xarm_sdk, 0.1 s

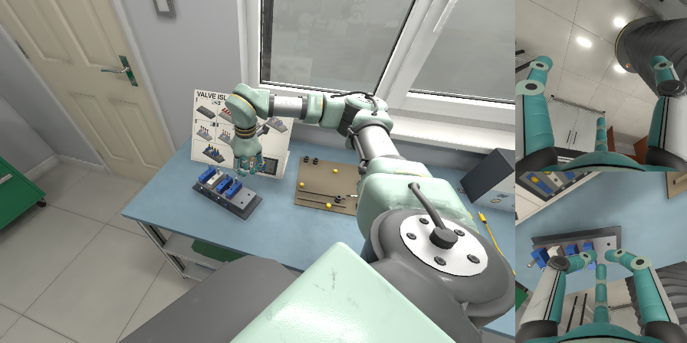R 481 -311 914, 1 0 -100, -95 32 -1, 15, tips 0 -16 147, 14 7 147, -14 8 147. L 310 329 1097, 0 0 -100, 0 -100 0, 142, tips 0 82 147, 71 -41 147, -71 -41 147. Base. Head -38 46. Camera 89 -50 1392, 55 -43 -72, -61 -79 0
right.set_servo_cartesian([481.2, -310.9, 913.7, -179.5, 0.0, -108.9])
right.set_gripper_position(92)
right.move_thumb(0.0, -15.8, 147.0)
right.move_index(13.5, 7.3, 146.7)
right.move_middle(-13.9, 8.0, 146.9)
left.set_servo_cartesian([309.5, 329.4, 1097.4, 179.9, 0.1, 0.0])
left.set_gripper_position(850)
left.move_thumb(0.0, 82.0, 146.6)
left.move_index(71.1, -41.0, 146.5)
left.move_middle(-71.1, -41.0, 146.5)
base.move(0.0, 0.0, 0.0)
head.move(-37.8, 45.7)

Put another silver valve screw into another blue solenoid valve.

right.set_servo_cartesian([433.4, -354.3, 911.4, -180.0, 0.1, -109.4])
right.set_gripper_position(93)
right.move_index(13.4, 7.1, 146.7)
right.move_middle(-13.9, 8.1, 146.9)
left.set_servo_cartesian([309.5, 329.7, 1097.4, 179.9, 0.2, 0.0])
base.move(0.1, 0.1, 0.0)
